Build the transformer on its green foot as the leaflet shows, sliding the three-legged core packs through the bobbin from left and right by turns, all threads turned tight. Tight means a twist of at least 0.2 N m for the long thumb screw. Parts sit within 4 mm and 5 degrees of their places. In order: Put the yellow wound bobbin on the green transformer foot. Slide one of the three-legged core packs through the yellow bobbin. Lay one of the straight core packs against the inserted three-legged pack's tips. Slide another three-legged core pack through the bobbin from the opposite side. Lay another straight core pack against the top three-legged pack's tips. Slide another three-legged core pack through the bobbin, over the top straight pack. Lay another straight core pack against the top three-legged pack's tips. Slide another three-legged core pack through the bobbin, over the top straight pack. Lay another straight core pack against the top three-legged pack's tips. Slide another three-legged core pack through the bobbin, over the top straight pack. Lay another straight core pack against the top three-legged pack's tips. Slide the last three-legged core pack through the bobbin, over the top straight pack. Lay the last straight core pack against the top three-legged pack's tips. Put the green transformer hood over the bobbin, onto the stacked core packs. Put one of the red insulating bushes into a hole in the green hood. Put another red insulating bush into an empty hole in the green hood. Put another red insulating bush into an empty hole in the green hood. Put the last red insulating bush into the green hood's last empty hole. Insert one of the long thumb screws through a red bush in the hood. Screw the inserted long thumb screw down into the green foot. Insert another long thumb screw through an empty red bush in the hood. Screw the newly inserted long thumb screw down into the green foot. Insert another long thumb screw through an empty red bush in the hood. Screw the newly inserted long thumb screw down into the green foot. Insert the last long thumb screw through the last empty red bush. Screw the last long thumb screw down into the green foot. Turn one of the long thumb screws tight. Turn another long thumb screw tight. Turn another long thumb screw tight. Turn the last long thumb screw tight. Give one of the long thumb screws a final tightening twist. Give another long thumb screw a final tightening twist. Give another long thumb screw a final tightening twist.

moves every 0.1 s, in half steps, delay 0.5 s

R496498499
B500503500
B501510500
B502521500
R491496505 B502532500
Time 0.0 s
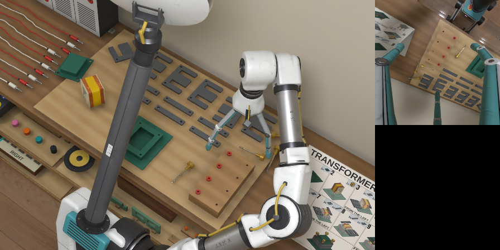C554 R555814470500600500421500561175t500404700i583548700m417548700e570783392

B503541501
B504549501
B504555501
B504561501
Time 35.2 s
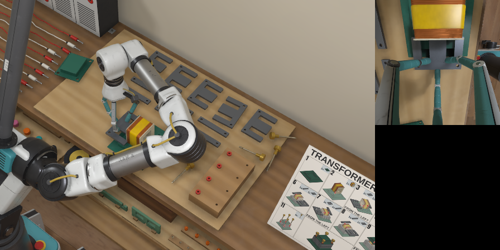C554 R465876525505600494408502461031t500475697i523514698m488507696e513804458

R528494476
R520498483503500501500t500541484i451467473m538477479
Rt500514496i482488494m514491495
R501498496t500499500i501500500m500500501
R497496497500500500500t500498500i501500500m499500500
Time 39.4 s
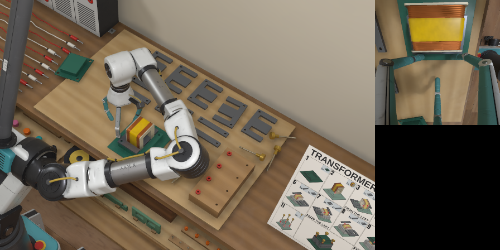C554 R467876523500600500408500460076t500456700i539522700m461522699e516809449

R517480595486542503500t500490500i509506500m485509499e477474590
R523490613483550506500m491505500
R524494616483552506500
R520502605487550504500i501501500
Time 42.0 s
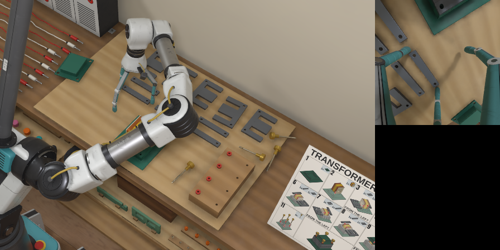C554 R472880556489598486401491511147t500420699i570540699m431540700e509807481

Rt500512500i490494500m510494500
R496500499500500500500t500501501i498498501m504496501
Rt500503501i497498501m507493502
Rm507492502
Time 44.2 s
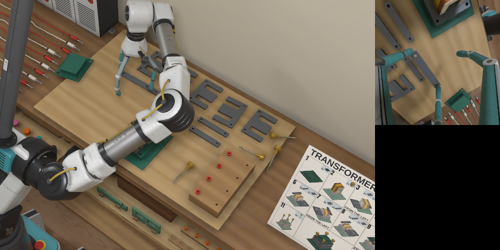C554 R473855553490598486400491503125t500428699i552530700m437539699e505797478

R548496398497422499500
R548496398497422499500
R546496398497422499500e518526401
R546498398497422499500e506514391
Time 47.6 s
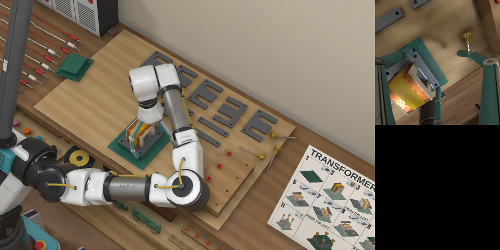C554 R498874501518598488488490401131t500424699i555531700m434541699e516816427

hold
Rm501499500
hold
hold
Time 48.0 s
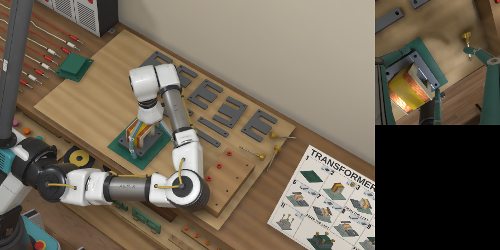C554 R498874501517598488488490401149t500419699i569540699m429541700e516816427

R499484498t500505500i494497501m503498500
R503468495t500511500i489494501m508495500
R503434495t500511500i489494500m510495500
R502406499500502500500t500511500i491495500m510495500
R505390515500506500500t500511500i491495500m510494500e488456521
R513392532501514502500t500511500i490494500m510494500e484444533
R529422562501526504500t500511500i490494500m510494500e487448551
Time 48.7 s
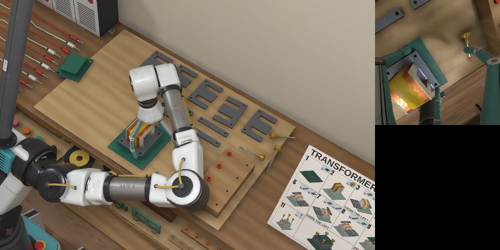C554 R498872500517598488488490401137t500425700i564537700m434538700e516816427

R545454590504540505500t500512500i490494500m510494500e494460570
R556482610506546506500t500512500i490494500m510494500e498472583
R560494617508550506500t500512500i490494500m510494500e498480589
R560498617509550503500t500512500i490494500m510494500e496486590
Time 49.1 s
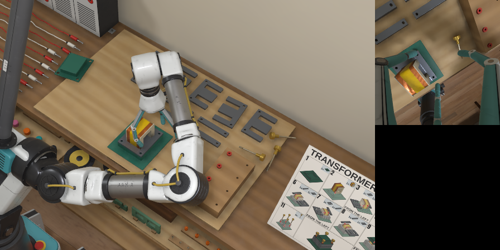C554 R500855502516598488485490402106t500441700i551530700m448530700e514809430

R560498617509552503500t500501500i499500500m504497500e495492592
R560498617511552503500t500505499i493496499m507496499e492494596
R558498616511550503500t500503500i497499500m502499500
R558498616511550501500t500505500i496497500m504498500
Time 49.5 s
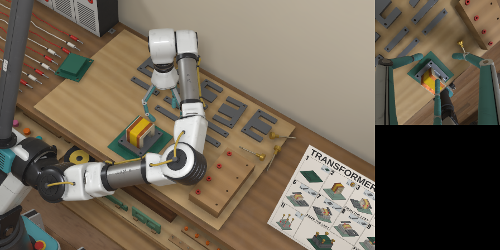C554 R508849519509599487461491408076t500456700i538522700m460523700e512802444

R558500616511550501500t500504499i495497499m506497499
R558500616512550498500t500501500i499499500m502499500
R556508610512548498500
R546538592510542499500
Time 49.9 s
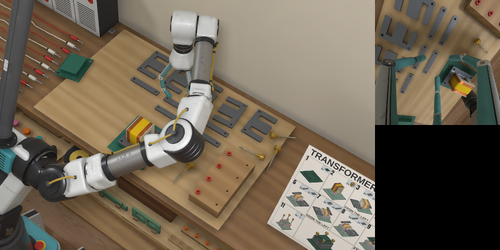C554 R519850540502600490435494424060t500464699i531518699m468518699e511800460

R534572569508532497500
R520598540506518498500
R508604516e523544499
R499586503
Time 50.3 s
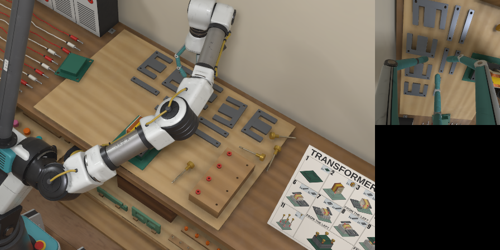C554 R529850561499600496415497447054t500466699i529517699m471517699e507801480

R496560499
R496532499
hold
hold
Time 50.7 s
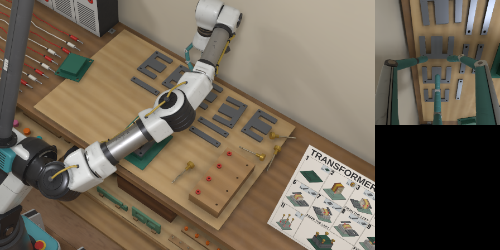C554 R534865570499600499409499459055t500466700i529517700m471517699e508808486

hold
hold
hold
R497502499
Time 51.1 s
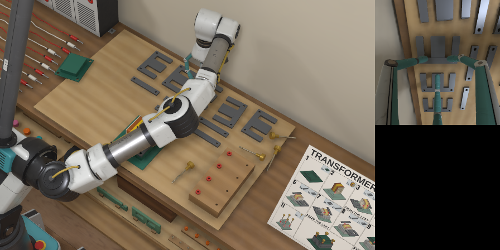C554 R534874571500600500409500459055t500466700i529517700m471517699e510811484

R496510499
R495520497
R495528497499500498500
R497532497
R497530499
R497524499
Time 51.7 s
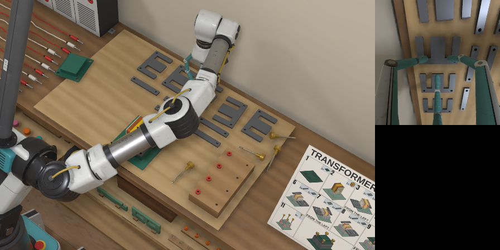C554 R534874570500600500409500459055t500466700i529517700m471517699e510811484

R497518499
hold
hold
hold
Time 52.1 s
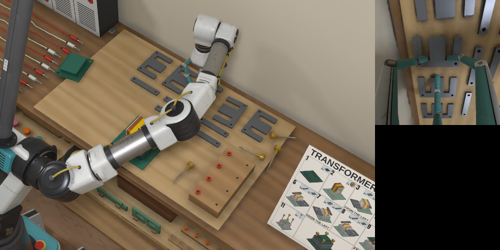C554 R534880570500600500409500459055t500466700i529517700m471517699e511813483

Rt500503500i498500500m502499500
Rt500508500i493497500m507496500
Rt500512500i490495500m510495500
Rt500512500i490495500m510495500
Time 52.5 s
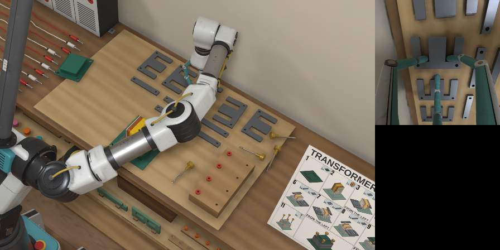C554 R534882570500600500409500459055t500466699i530516699m471516699e512814483

R497508499t500499499i501500500m510495500
Rt500502499i499499500m501499500
Rt500522493i474484491m522487491
Rt500543483i450472476m542476476
Rt500555473i436462459m556468460
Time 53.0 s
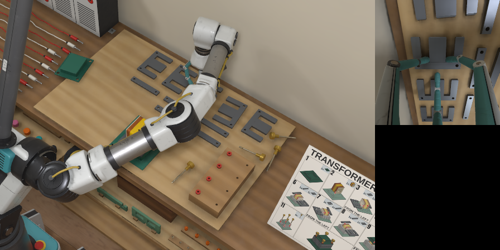C554 R534881570501600500409501459041t500472700i525515700m480512699e512814483

Rt500553474m553468461
hold
Ri438462461m552468463
hold
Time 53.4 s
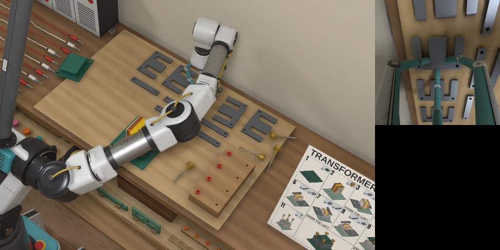C554 R534882570501600500409500459033t500475698i524515698m487508697e512814483

hold
R492492496
R489474491
R482440485
R480404479t500552475i438461460m549470465
R484374482
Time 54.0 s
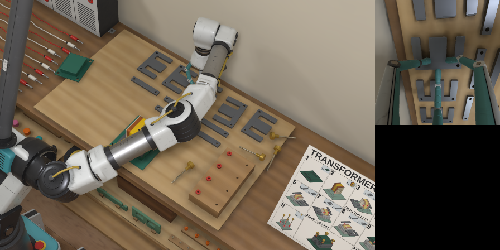C554 R534882570500600499409500459031t500476697i524515698m489508696e512814483

R487364487500496500500
R487376481500480500500
R485398467499460498500
R480434452499442498500e498474463
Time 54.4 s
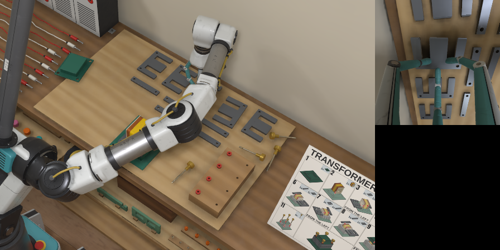C554 R532875568500600500409500459030t500476697i523516698m490507696e511811481

R477466442499432496500t500551476i439459460m550470464
R477488438499426498500
R477496436499422498500
R474496435499422498500
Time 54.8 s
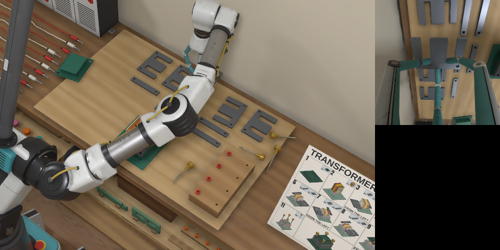C554 R530854565500600500413500450030t500476697i523516698m490507696e508803480

R474494435499422496500
R474494435499422496500
R475496437499422498500i439458459m550471464
R475496437499422498500e513518439
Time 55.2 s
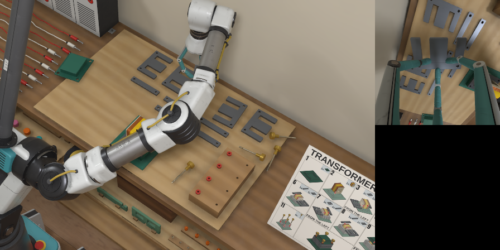C554 R527850555501600501442501419030t500476697i523516698m490507696e510801469

R475496437499422498500e511518439
R474494435499422498500e510520442
R475494437501422497500e511526444
R477496436501422497500e509528438
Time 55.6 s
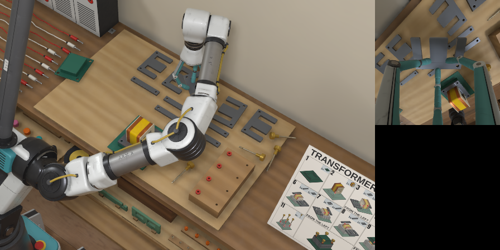C554 R523850543503600501486502401030t500476697i523515698m490507696e513804457

R477496436501422497500m549471465
R474494435501422497500
R475494437500424500500
R477496436500424500500
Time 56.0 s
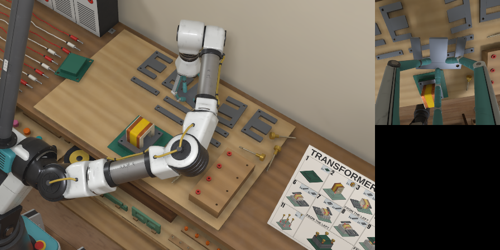C554 R519851532503600503532502405030t500476697i523515698m490507696e515807446

R477496436502422499500
R477494436502422499500t501551476i440457459m549472466e500534443
R475494437502422499500e497530446
R475494437502422499500e496530449
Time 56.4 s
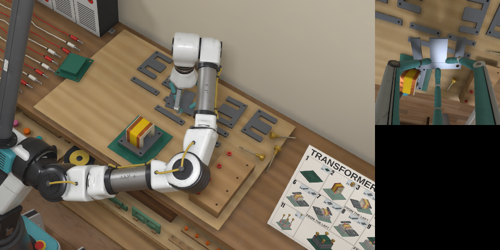C554 R516851521502600505572502430030t500476697i523515698m490507696e516812435

R477496436502422499500e494530451
R477496438502422499500
R477500438502424499500t501551476m548473467
R478524448500434500500
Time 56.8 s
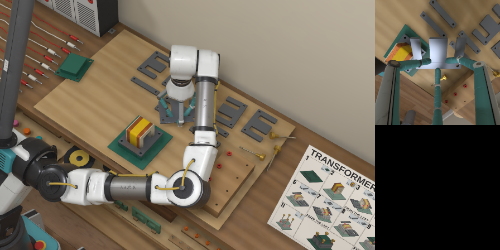C554 R512851510500600506595502470030t500476697i523515698m490507696e516817426

R482554458500446500500
R485584475500466500500
R489596491
R485578505
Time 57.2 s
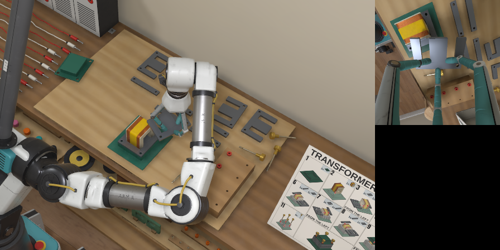C554 R508851499498600507599501517030t500476697i524515698m490507696e515822418

R480550511
R482520510t501551476i440456458m547473468
hold
hold
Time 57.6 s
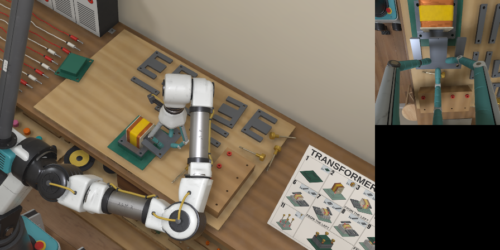C554 R506864494497600506591501540030t500476697i524515698m490507696e514831410

R498494501501500502500
hold
Rt501551477m546474469
R496496499500500500500
